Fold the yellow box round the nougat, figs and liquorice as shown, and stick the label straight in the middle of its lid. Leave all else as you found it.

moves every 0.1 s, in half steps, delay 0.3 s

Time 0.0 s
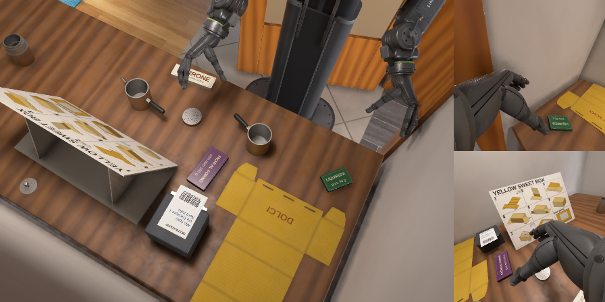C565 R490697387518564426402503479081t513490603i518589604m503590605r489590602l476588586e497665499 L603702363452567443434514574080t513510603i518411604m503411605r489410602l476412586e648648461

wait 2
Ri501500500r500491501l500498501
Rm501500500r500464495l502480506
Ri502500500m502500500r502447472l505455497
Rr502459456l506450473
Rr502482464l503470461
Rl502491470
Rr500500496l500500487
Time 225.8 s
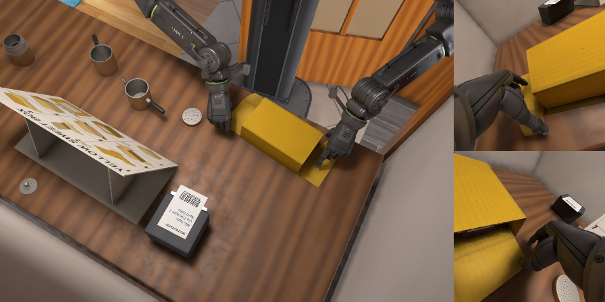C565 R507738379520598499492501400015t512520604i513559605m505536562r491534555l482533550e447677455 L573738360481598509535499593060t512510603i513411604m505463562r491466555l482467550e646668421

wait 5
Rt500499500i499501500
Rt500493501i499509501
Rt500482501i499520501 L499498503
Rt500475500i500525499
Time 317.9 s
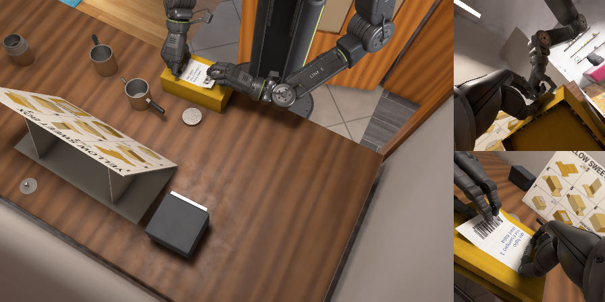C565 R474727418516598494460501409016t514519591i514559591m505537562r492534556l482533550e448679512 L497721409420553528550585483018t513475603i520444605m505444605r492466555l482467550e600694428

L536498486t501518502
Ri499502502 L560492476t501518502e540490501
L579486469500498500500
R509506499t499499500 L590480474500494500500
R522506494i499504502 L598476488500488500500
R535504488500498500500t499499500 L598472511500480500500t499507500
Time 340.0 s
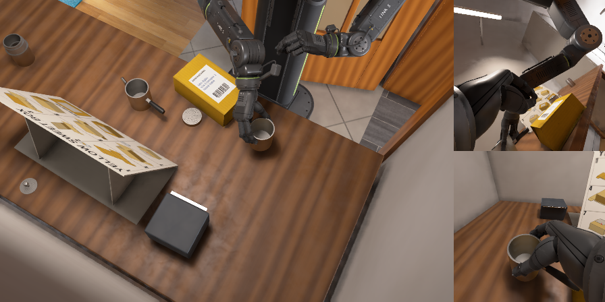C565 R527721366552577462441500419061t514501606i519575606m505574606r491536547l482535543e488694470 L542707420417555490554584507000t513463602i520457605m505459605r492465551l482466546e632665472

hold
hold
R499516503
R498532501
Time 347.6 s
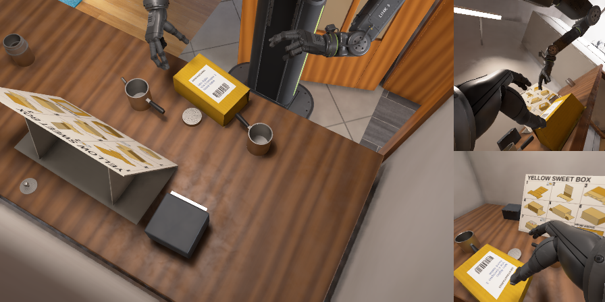C565 R471701412555577466448500415081t513490604i519588605m505588605r491534555l482533550e436664518 L541707421417555490554584507069t512502604i520419605m506420605r492466555l482467550e632665472

hold
hold
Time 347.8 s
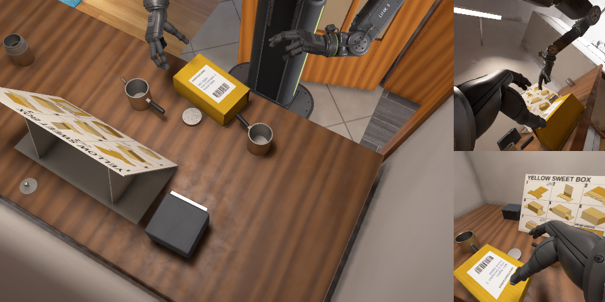C565 R471701412555577466448500415081t513490604i519588605m505588605r491534555l482533550e436664518 L541707421417555490554584507069t512502604i520419605m506420605r492466555l482467550e632665472

hold
hold
hold
hold
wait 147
done
